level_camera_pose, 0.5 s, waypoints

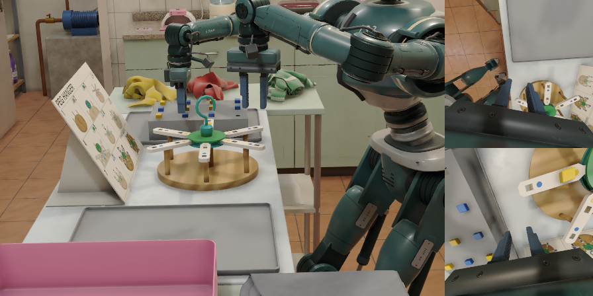R -131 567 2047, 0 100 0, -7 0 -100, 32. L 59 438 1605, 0 100 0, -95 0 30, 30. Base. Camera 697, -1 32 95, 100 3 0
R467642762500600500493500400032 L515610651500600500405500530030 B500500500

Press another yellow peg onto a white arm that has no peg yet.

R455645779500600501578500438032
